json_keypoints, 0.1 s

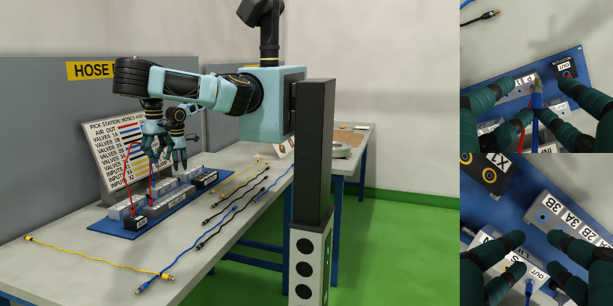R 485 -87 139, -2 -3 -100, -63 78 -1, 20, tips 19 -18 131, 19 18 131, -19 18 131, -19 -18 131. L 391 186 257, 0 2 -100, 36 93 1, 40, tips 19 28 131, 19 -28 131, -19 -10 131, -19 10 131. Base. Camera -355 1143 574, 43 -87 -25, -90 -43 -2
{"right": {"points": [487.3, -83.6, 258.8, 497.9, -102.5, 139.2, 473.0, -71.8, 138.6], "thumb": [18.6, -17.8, 130.9], "index": [18.6, 17.9, 130.8], "middle": [-18.6, 18.4, 131.0], "ring": [-18.6, -18.3, 131.0]}, "left": {"points": [391.8, 183.9, 377.2, 402.3, 214.1, 257.7, 380.4, 157.7, 256.8], "thumb": [18.6, 28.3, 130.9], "index": [18.6, -28.4, 131.1], "middle": [-18.6, -9.6, 131.4], "ring": [-18.6, 9.6, 131.3]}, "base": [0.0, 0.0, 0.000]}

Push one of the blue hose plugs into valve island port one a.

{"right": {"points": [471.8, -96.8, 258.3, 469.3, -133.5, 142.4, 438.9, -107.9, 141.7], "thumb": [18.6, -18.1, 131.4], "index": [18.6, 18.2, 130.9], "middle": [-18.6, 18.5, 131.2], "ring": [-18.6, -18.8, 131.2]}, "left": {"points": [381.7, 156.3, 346.1, 399.5, 185.9, 227.3, 392.4, 126.3, 226.6], "index": [18.6, -27.8, 131.1], "middle": [-18.6, 7.1, 123.4], "ring": [-18.6, -7.2, 123.4]}, "base": [0.0, 0.2, 0.000]}
